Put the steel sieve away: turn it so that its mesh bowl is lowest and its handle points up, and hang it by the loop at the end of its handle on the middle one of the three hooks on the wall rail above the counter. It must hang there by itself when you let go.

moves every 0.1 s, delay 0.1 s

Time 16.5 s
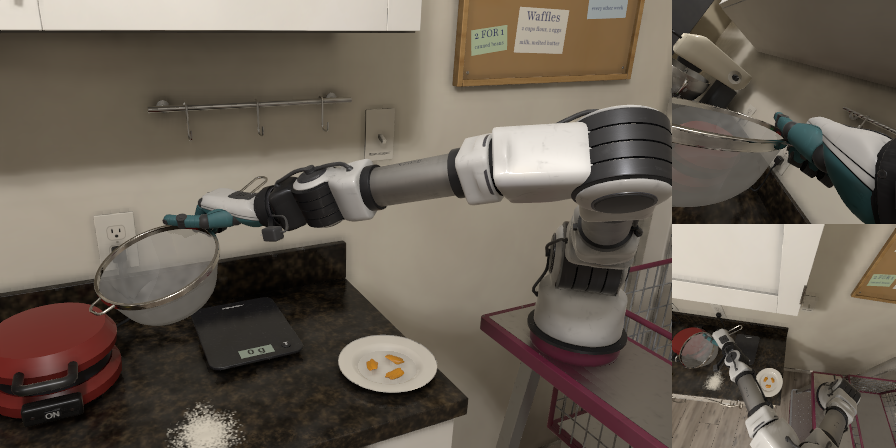C520 R447588461449582524422444526000t565595579i523543560m505545556r488542548e580541404

R507482525509485496500e489501505
R510483525508485496500i500501497e489495509
R513484525508485496500
R514486524507486497500
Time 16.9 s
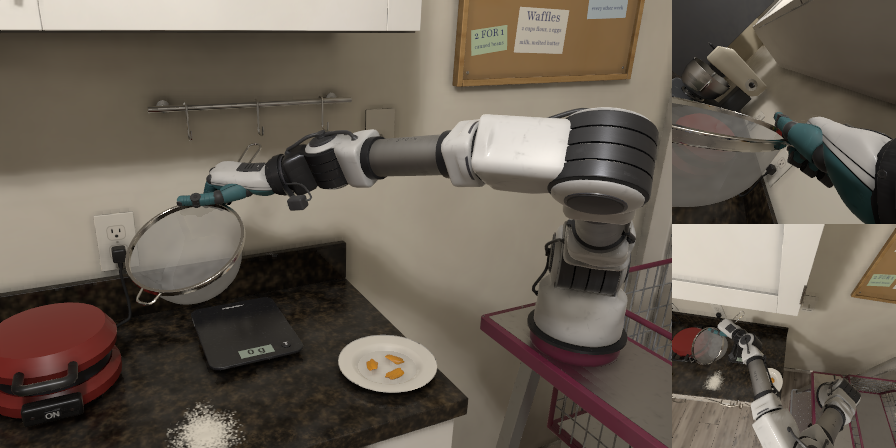C520 R450581472449583524415448499000t565595579i523543560m505545556r488542548e576540407

R515487524507486497500
R514489519506488497500e494486517
R513491516504490498500e495488515
R510494510503493498500
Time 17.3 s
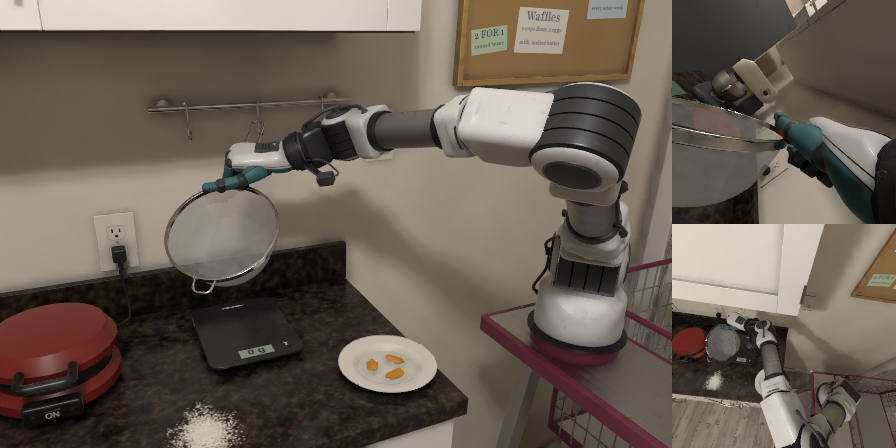C520 R456576481448582523415452477000t565595579i522543560m505545556r488542548e573534414

R506495506501496499500
Rm500502497
hold
hold
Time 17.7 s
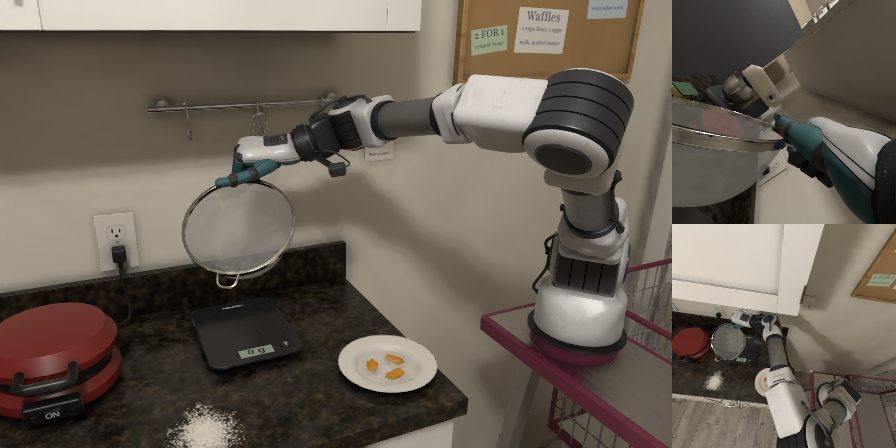C520 R457575484447582522416454471000t565595579i522543560m505545556r488542548e573532416

R502498500
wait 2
R502498499
hold
R502498499
hold
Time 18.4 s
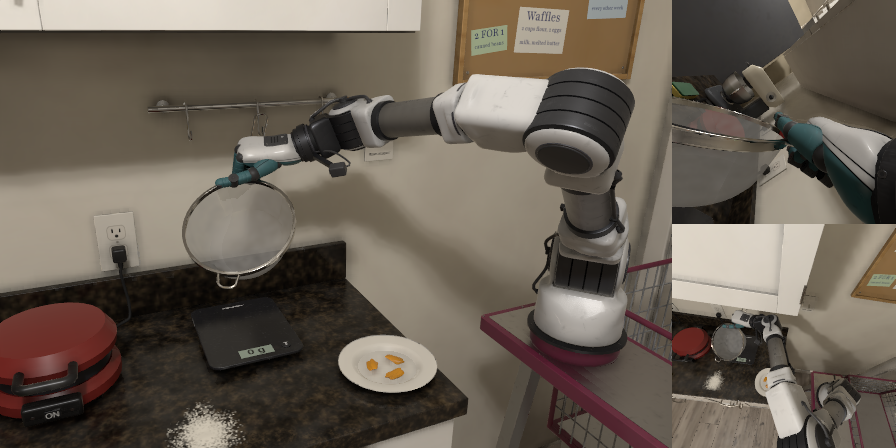C520 R458575484447582522416454472000t565595579i522543560m505545556r488542548e573532416

hold
R501498500500500499500
R501498501
R501499504
R501501509500499500500
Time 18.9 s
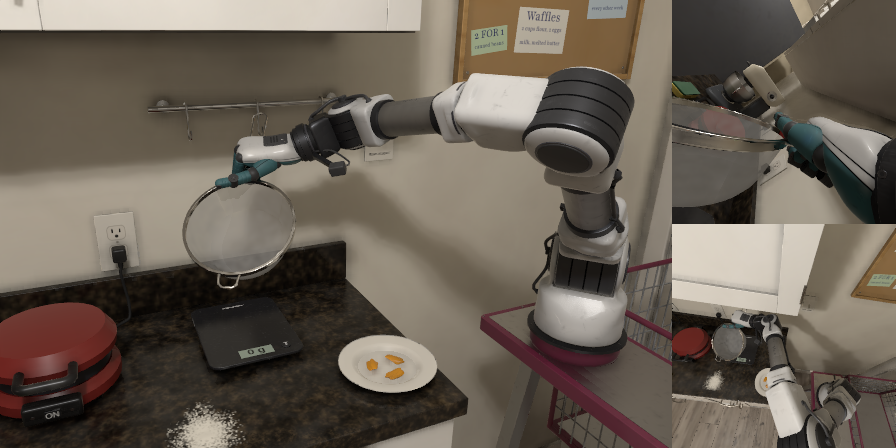C520 R458576484448583522416455471000t565595579i522543560m505545556r488542548e573532417

R501502515
R501503517499499500500e486501509
R501504516499499500500e485502509
R501505512500499500500e489501507
